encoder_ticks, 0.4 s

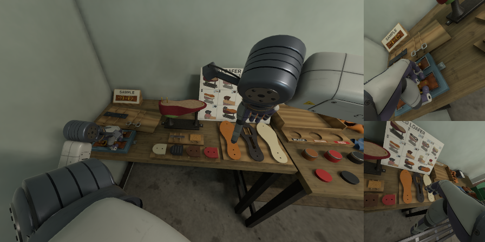R joints 110 7 -83 107 -104 100 -82, 443 83 263, 0 0 -100, 100 0 0, 96, tips 15 -12 123, 21 106 124, 4 106 125, -13 107 122, -28 104 102. L joints -27 20 64 134 41 -93 3, 247 540 25, 0 0 -100, -83 -56 0, 9, tips 17 -30 106, 18 -65 108, 7 -43 73, -10 -41 62, -22 -39 57. Torso joints 593. Base. Head 38 42. Camera 116 52 532, 59 46 -66, 61 -79 0
3303,2129,1108,3270,860,3182,1114,96,15,-12,123,21,106,124,4,106,125,-13,107,122,-28,104,102,1742,2272,2776,3571,2513,995,2088,9,17,-30,106,18,-65,108,7,-43,73,-10,-41,62,-22,-39,57,593,0,0,2048,2480,2521

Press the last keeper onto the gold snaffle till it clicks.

3303,2129,1108,3270,860,3182,1114,96,15,-12,123,21,106,124,4,106,125,-13,107,122,-28,104,102,1744,2279,2781,3574,2518,985,2092,9,17,-30,106,18,-65,108,7,-43,73,-10,-41,66,-21,-39,60,593,0,0,2048,2479,2521
